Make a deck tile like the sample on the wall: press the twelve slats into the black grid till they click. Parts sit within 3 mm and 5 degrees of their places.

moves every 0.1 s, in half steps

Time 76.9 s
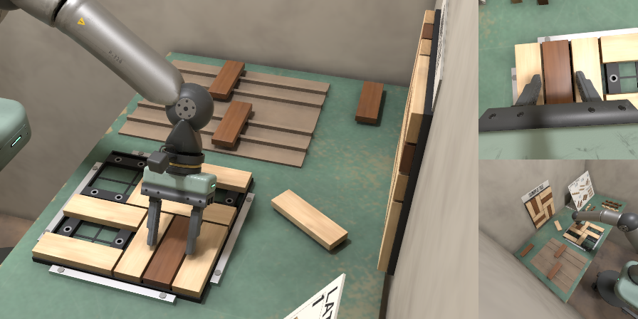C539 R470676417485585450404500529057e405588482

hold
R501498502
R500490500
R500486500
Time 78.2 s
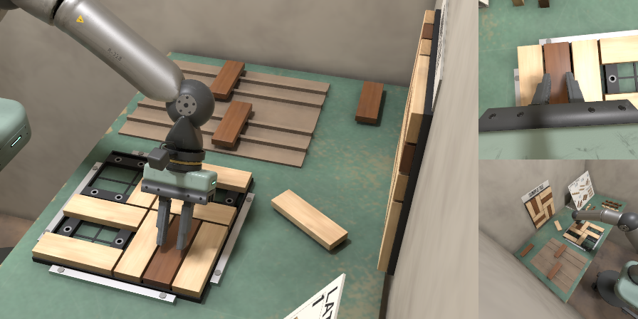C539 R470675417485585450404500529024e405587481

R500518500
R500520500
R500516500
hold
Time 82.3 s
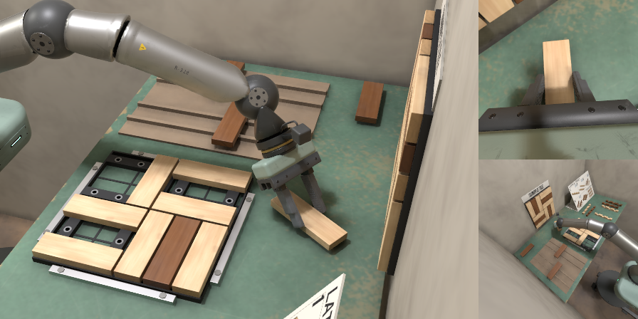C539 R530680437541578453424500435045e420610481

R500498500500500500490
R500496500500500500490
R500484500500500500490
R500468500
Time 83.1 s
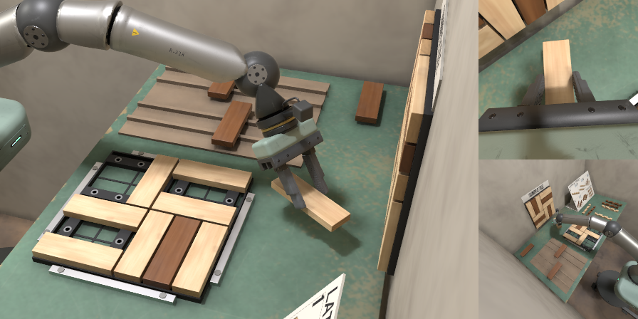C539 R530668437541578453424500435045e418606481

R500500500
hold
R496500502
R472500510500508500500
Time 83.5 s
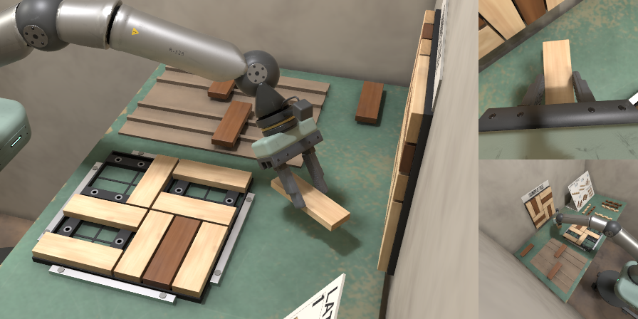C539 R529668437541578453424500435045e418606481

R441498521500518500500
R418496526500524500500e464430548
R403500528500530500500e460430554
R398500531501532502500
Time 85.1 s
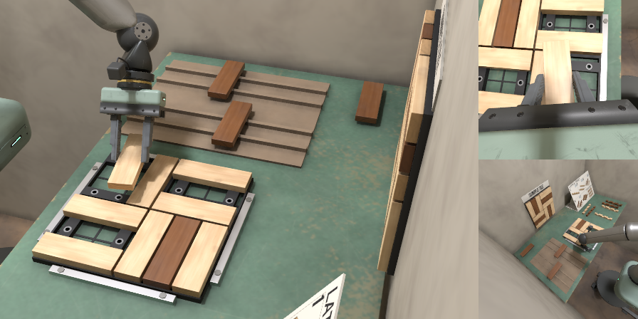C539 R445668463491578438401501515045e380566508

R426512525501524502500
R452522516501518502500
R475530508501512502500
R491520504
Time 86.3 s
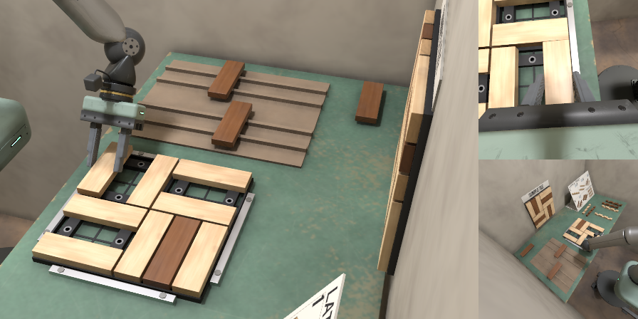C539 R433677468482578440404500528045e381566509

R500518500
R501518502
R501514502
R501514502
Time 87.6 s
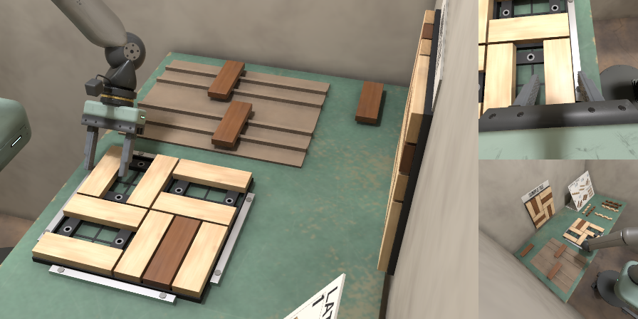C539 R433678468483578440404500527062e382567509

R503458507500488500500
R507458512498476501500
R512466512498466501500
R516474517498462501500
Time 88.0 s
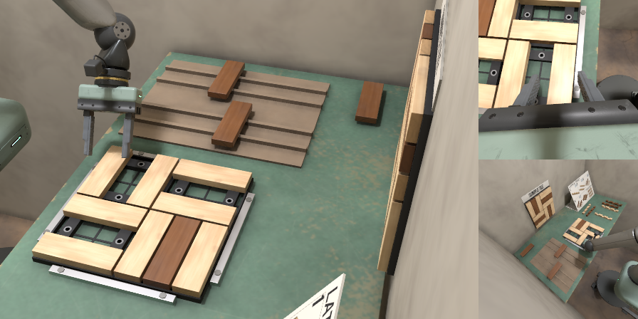C539 R436670470495577437400500507062e374563509

R519478518497462499500
R520484522497462499500
R523486523497462499500
R526490526498462501500
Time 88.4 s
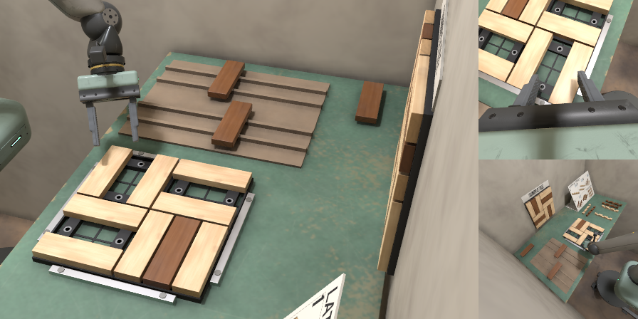C539 R440666475514576437402500478062e366560509

R526494526498462501500
R524496527499462498500
R524494527499462498500
R524496527499462498500
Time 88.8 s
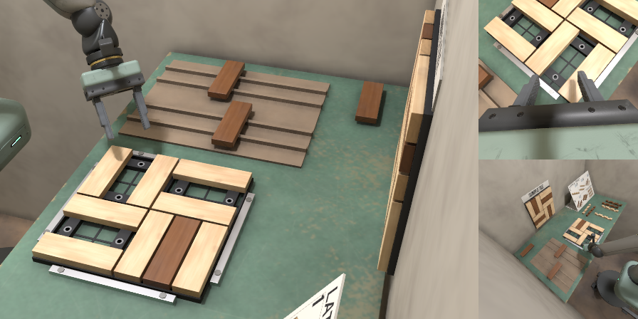C539 R446665481532575443413500451062e362559508

R526496526499462498500
R524496527497462499500
R524496527497462499500
R524496527499462498500
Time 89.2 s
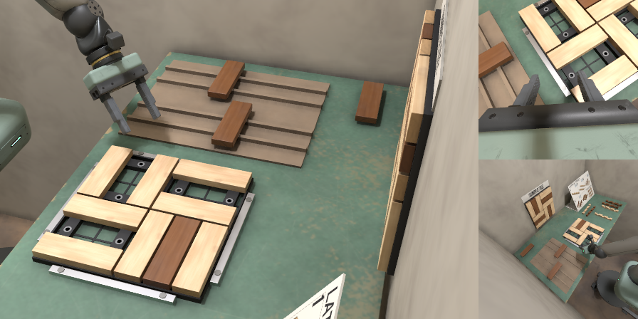C539 R452664487548574453431499428062e359558507

R524496525499462498500
R524496527499462498500
R524494527499462498500
R524494527501462497500
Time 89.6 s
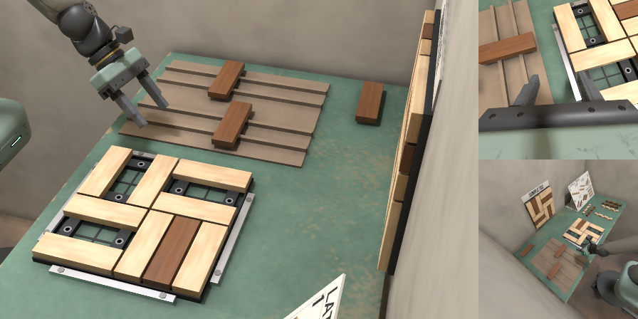C539 R457663493561573469455500411062e357557506

R524496527501462497500
R524496527499462498500
R524496527499464498500
R520496522501468497500
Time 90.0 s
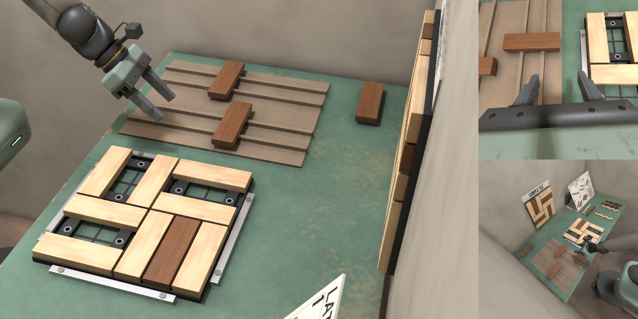C539 R462663499568572487481500402062e357557505

R515496520501472497500
R513496516499476498500
R513496516500478500500
R513496516500480500500
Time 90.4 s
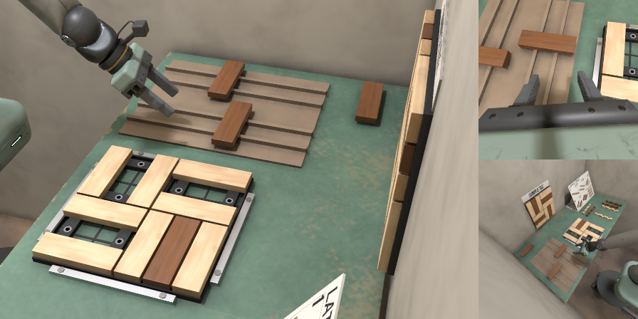C539 R465662502570572499499500400062e358558500

R513498514499480498500
R513498514499480498500
R515496515502478499500
R516496522502474499500
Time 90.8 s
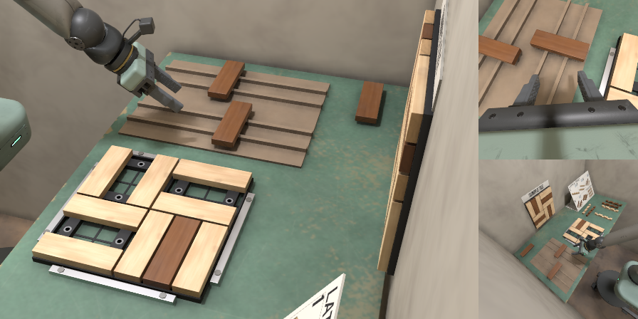C539 R468661506569571511515500401062e360559491

R517496519501472497500
R519496524501468497500
R522496526501464497500
R523496527501462497500
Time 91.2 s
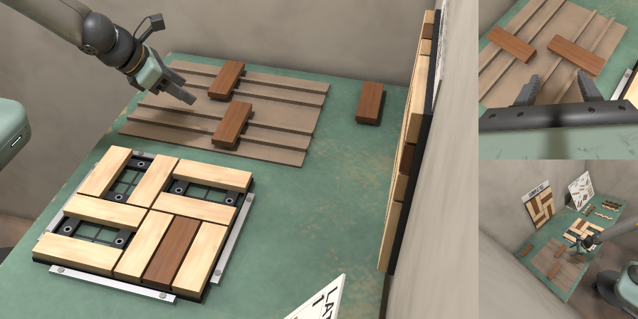C539 R472661511565570528540500408062e364563475

R523498527501462497500
R523500527502462499500
R520500526502462499500e536534456
R519502529502460499500e538532471
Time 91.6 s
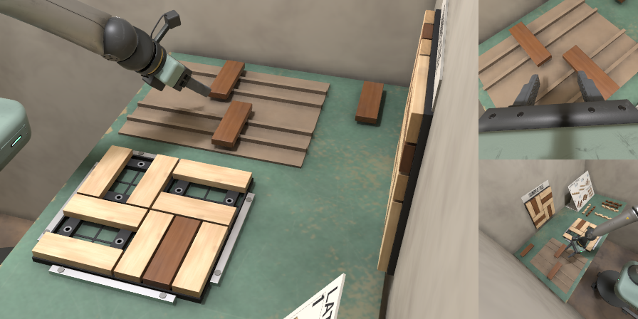C539 R477660517555569547565500424062e372571463

R519504529502462499500e542532480
R519506529502462499500e544530490
R517508530501462497500e548526499
R517510530501462497500e548526506
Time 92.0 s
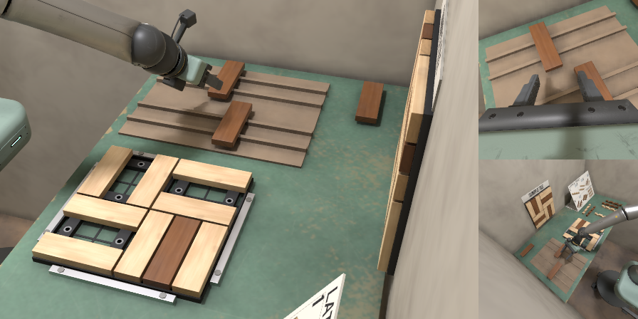C539 R481662523540568561584500446062e381578461

R514510529502462499500e549526514
R514512527503462501500e552526519
R513512525502466499500e549526523
R507508517502480499500e529516516
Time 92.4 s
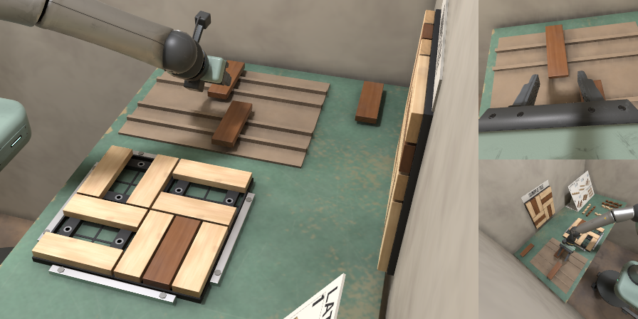C539 R484664529522567571595500470062e393583464

hold
hold
R500500500500500500500
R502502504
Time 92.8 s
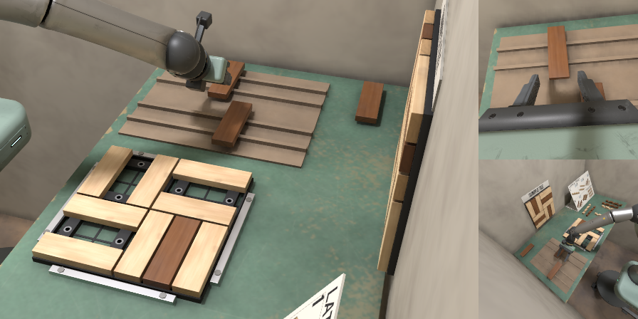C539 R484664529521567571596500471062e394584465

R508510525e514500522
R514522548e528500545
R517532556e532504549
R514538542e529510542
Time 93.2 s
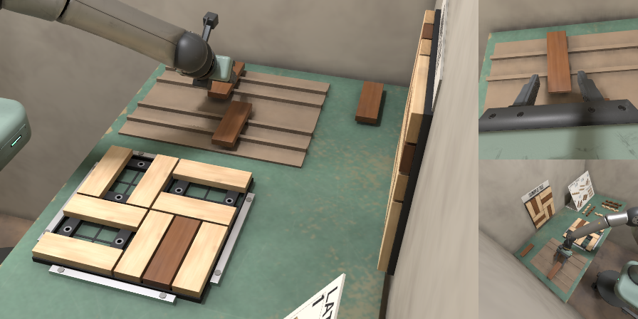C539 R487670539521567571596500471062e399585473

R508538525e521512524
R502534510e514510512
R500522500e508504509
R500510500e502498510
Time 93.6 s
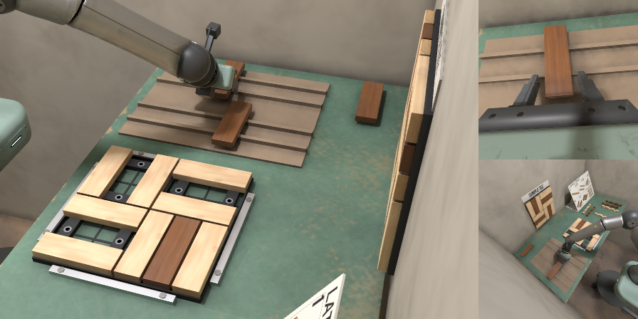C539 R487676541521567571596500471062e403587477

hold
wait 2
R500500500500500500460
R500500500500500500460
R500500500500500500460
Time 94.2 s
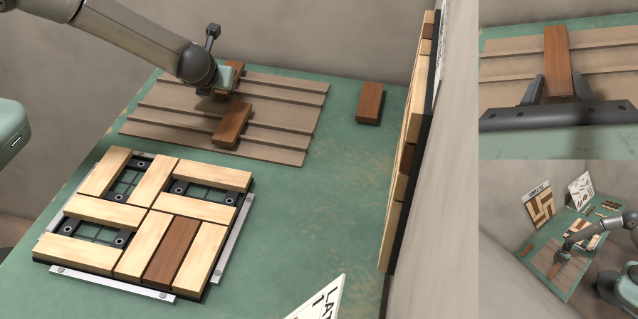C539 R487676541522567571596500471045e403587477

R500500500500500500490
R500492500500500500490
R500480500500500500490
R500464500
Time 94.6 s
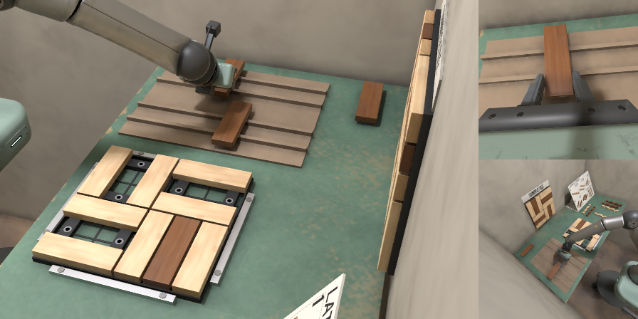C539 R487674541522567571596500471045e402586478

R500452500
R500458500
hold
R500496500
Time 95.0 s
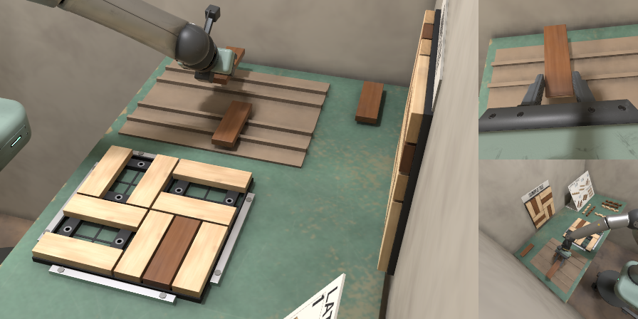C539 R487666541522567571596500471045e399582480

hold
hold
R513484495
R529470487500504500500
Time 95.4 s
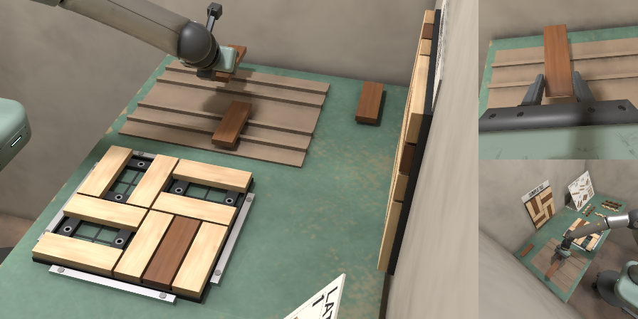C539 R489664540522567571596500471045e399582480

R542476480500518500500
R552490474500532500500
R555498472498536501500
R556500474498538501500
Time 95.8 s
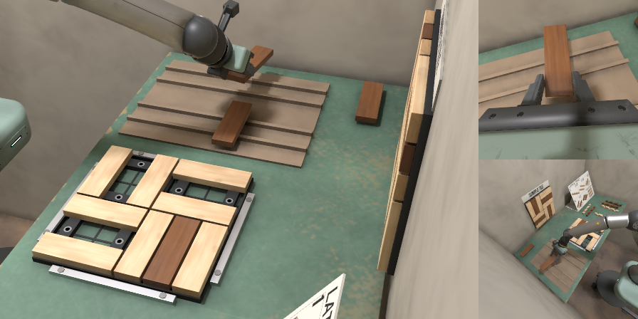C539 R501662535537568564586501450045e399582482

R556500474497538499500
R555502472497538499500
R555502472500540500500
R555500472500540500500
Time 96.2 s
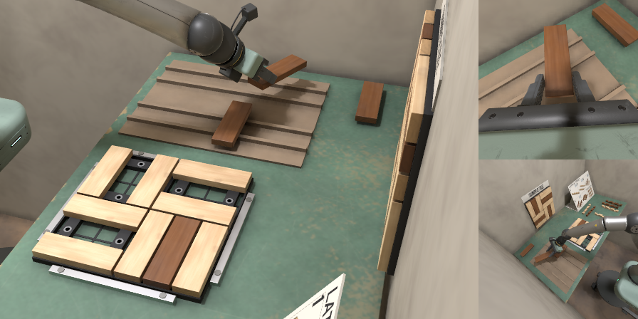C539 R513662528553568550568500426045e401582487

R554500473498538501500
R555502472498538501500
R555502472498538501500
R555502472499538503500
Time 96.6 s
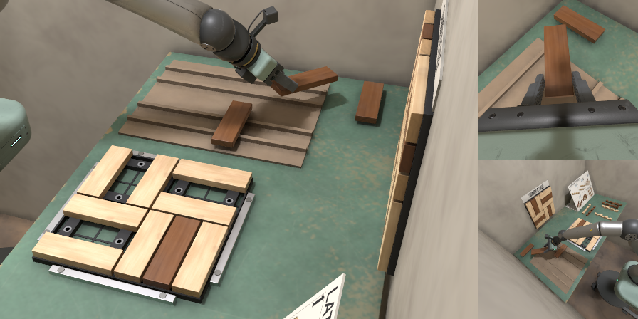C539 R525662522564570532544500410045e405584497

R554502473499538503500
R555502472498538501500
R555500472500540500500
R554502473500538500500
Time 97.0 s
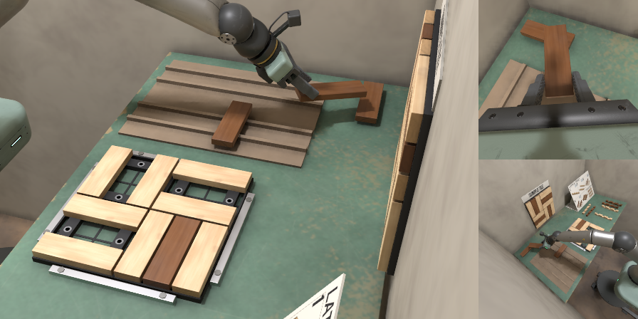C539 R538663516570571512516501401045e410591511

R548502475498530501500e529554562
R540504481498520501500e527552547
R524502490499510498500
R507500497499504498500
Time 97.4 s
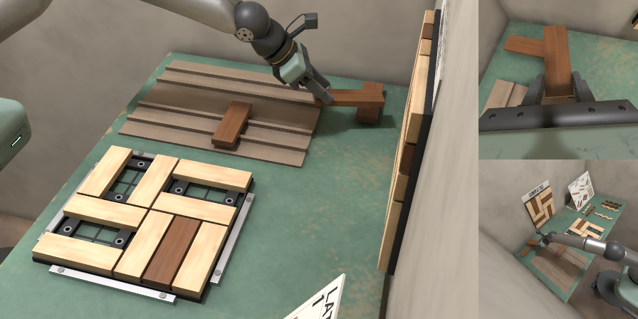C539 R545663512571571502503500400045e416601521

hold
hold
R518504507500498500500
R538508518500496500500
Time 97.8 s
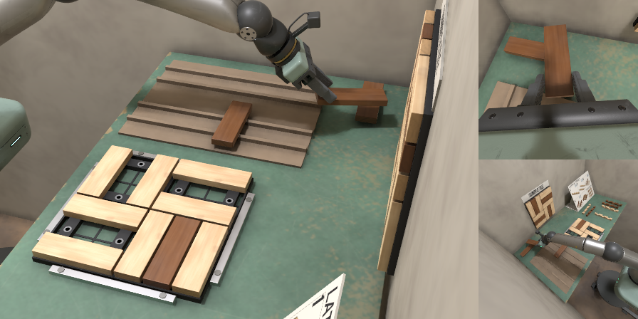C539 R547664514570571503504500400045e417603521

R544522522500494500500
R536530519
R523536512499496498500
R505532507
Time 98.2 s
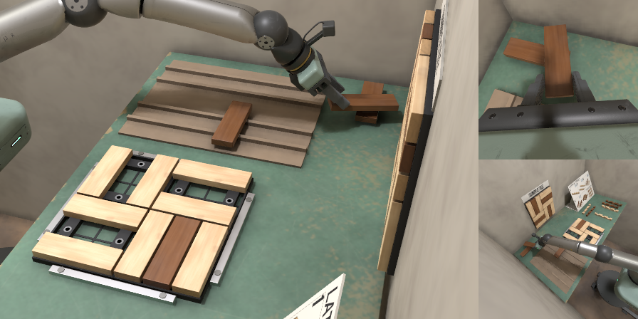C539 R554671517570571505507500400045e423615520

R481516506502500499500
R462506512
R456500514
R460502513
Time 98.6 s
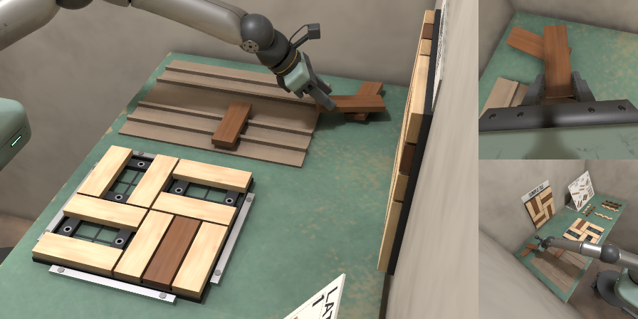C539 R546672520571570505507500400045e419607523

R463502511
R465500510
R465500510
R465500510
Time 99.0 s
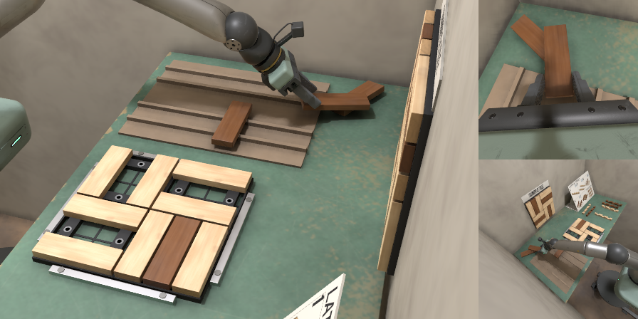C539 R538672522571571505507500400045e413599525

R465500510
R465500510
R465498510
R468500512
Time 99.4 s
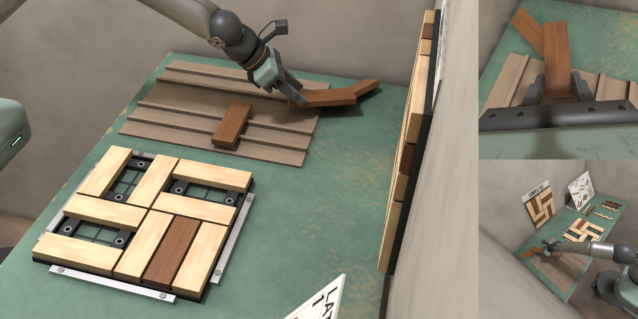C539 R531672524571570505506500400045e408592526

hold
R500494500
R505474496
R508452492
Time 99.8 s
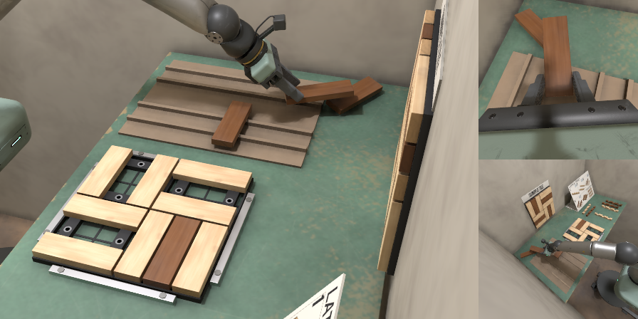C539 R530668524570571505507500400045e407591526

R523456477
R537478465500502500500
R528492473
hold
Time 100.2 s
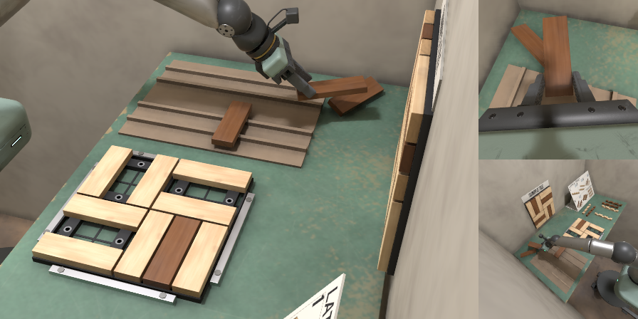C539 R536663519570571505506500400045e409593525

hold
hold
R477502482500490500500
R449502461499480498500e471444417
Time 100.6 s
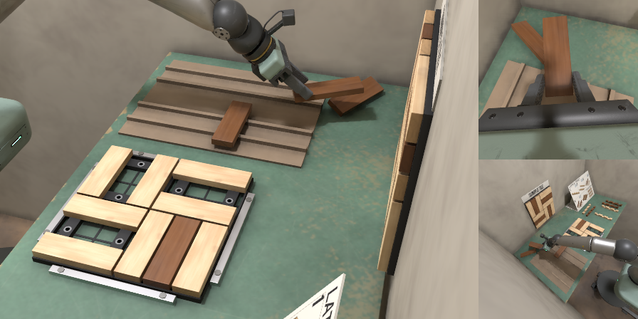C539 R532664516570571508511500401045e408591522

R427498446501474497500e459434385
R418500446502470499500e452442373
R413500444500468500500e448454374
R412500442500466500500e447466386
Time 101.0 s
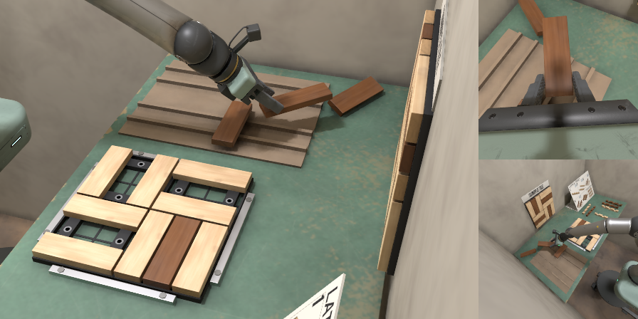C539 R514664504568570523533499405045e398578496

R412500442502466499500
R411502440502466499500
R411502440502466499500
R411502440502466499500
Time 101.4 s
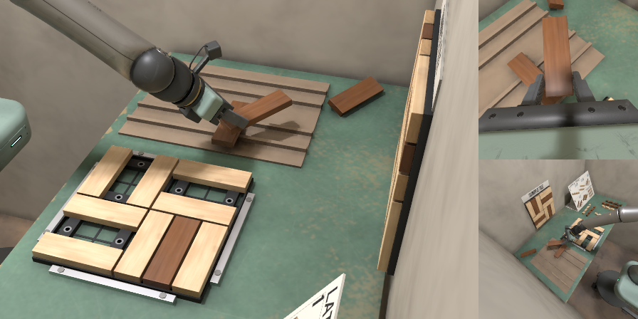C539 R495664491561569540555499417045e386573477

R411502438502466499500
R411504438502466499500
R411504438503468501500
R409504439501468502500
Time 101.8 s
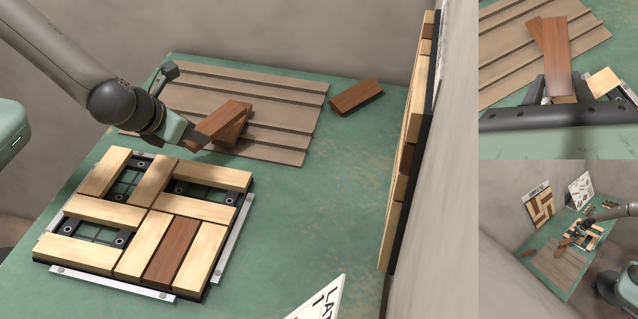C539 R475665478549568554574500433045e377571469

R408502437500466500500
R410504436502466499500
R410504436503466501500
R411504438503466501500
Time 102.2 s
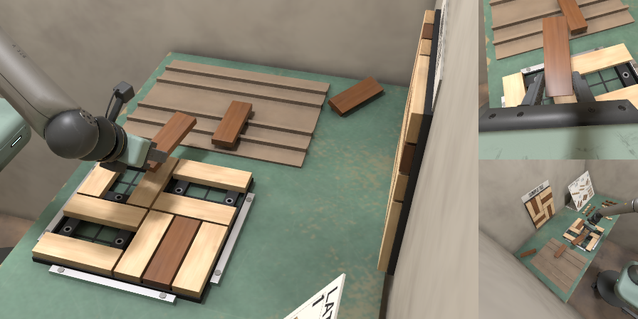C539 R456665464535568565589499454045e372572462

R417510442503470501500
R429518452503474501500
R456528469501480502500
R480534484501488502500
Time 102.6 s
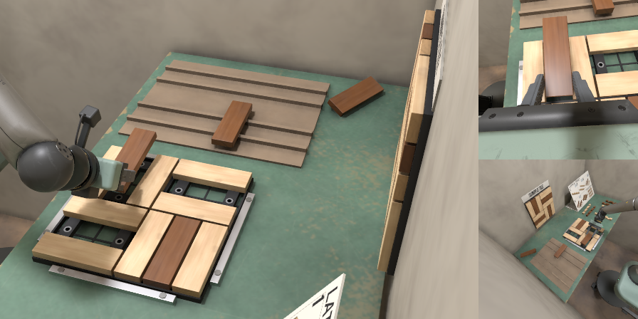C539 R443669455523567571595499469045e370575456

R494524496
R497508499
hold
hold
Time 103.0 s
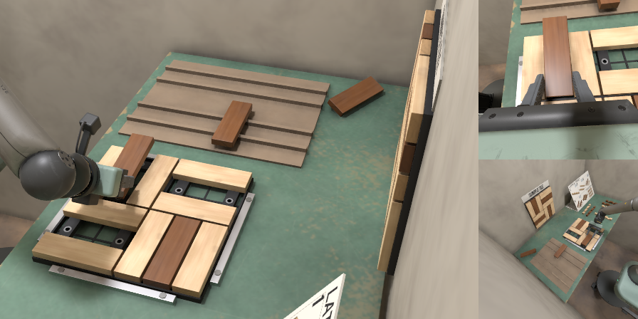C539 R443672455522567571596500471045e371576454

R500502500491500504500
R500502500483498505500
R500502500479498507500
R499502498481498506500
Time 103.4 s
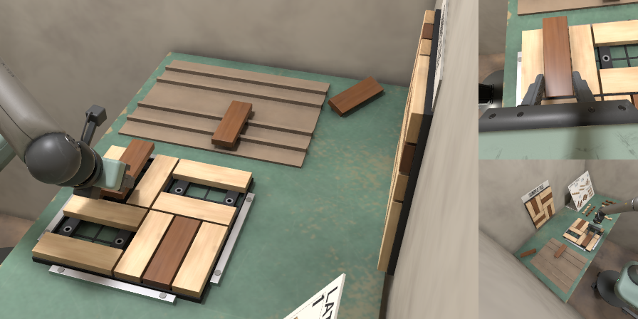C539 R443672455518576562596500472045e372574458

R500500500488498503500
R500500500
hold
hold
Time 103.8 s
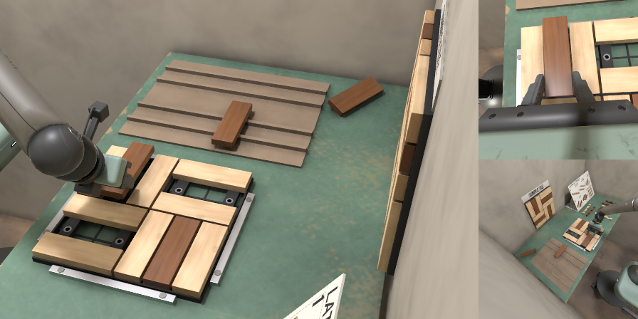C539 R443672455517578560596500472045e372573460

R500506500500502500500
R502512499
R502516499
R500516500
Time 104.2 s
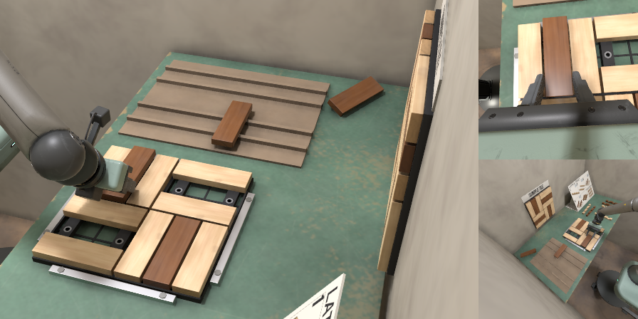C539 R443675455518578560596500471045e373573459

R500512500
R500508500
hold
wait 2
R500500500
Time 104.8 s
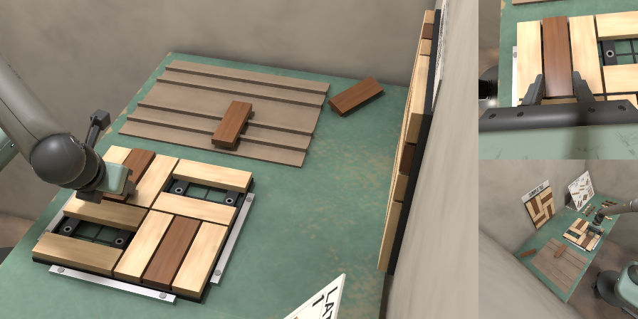C539 R443676455518578560596500472045e373574459

R500498500498500501514
R500498500498500501512
hold
hold
R500498500
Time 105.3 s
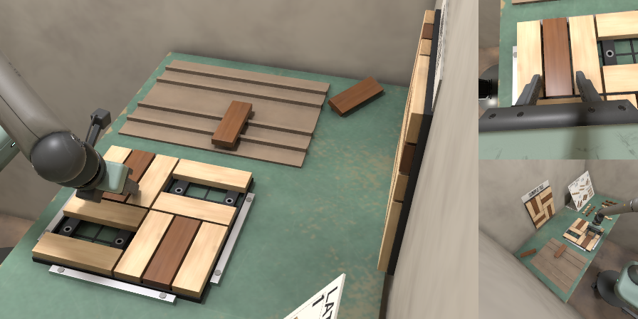C539 R443676455517579559596500472057e373574459

R500492500
R502486504
R508490523
R513498545
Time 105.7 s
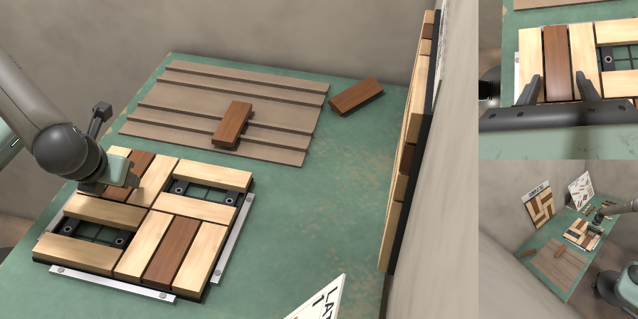C539 R444674458517579559596500471057e373573461

R515502556e501492513
R516502552
R509500531
hold
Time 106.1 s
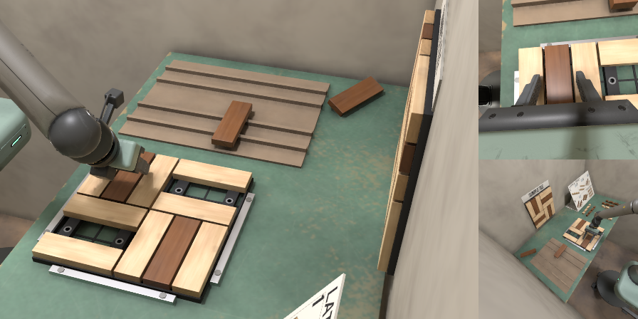C539 R446674467517579559596500472057e373571464

hold
R500500500502500499467
hold
hold
